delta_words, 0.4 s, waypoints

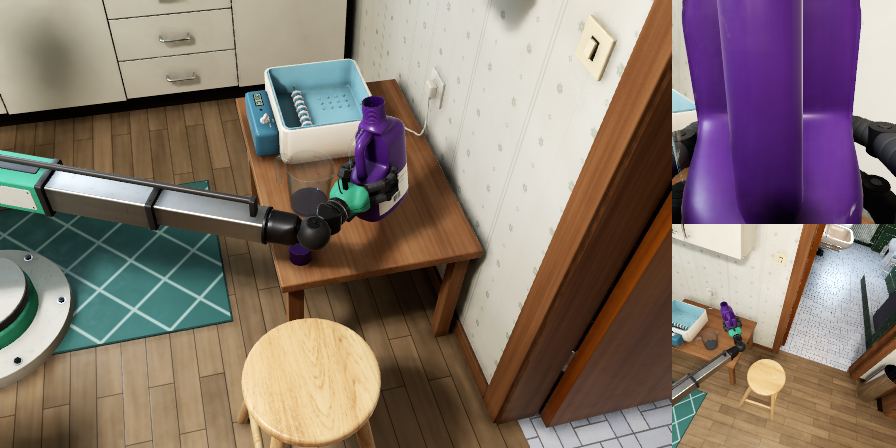R 136 1068 1127, 59 1 81, 79 -21 -57, 83, tips 18 -54 146, 18 45 147, -18 44 146, -18 -54 146. Camera 1274, 3 74 67, 100 -4 0

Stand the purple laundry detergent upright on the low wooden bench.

R right 7 up 4 away 11 tipaway 8 tipleft 9 close 15t500538494i500462491m500458489r500548491
